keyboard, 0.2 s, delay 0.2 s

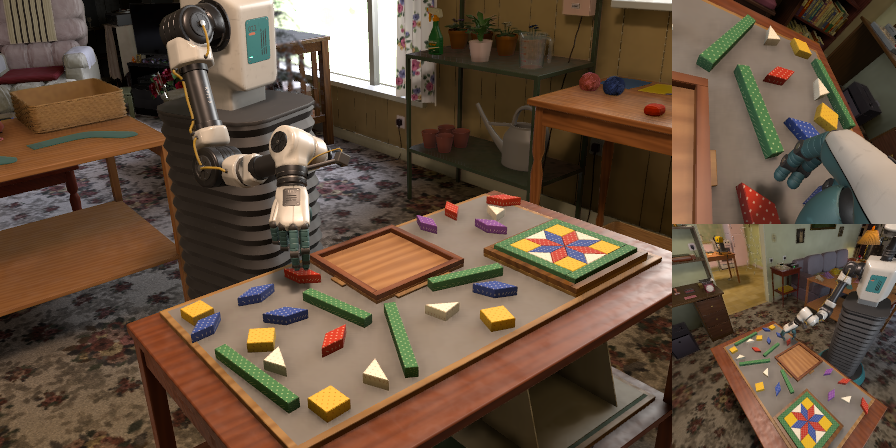R -98 590 1180, 0 100 0, -2 0 -100, 49, tips 15 14 124, 24 78 125, 6 80 125, -10 40 66, -22 39 60. Base. Camera 656, -2 41 91, 100 5 0

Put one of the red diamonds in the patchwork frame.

> f5 x4 thumb 0 1 0 index 0 -2 -1 ring 0 0 -1
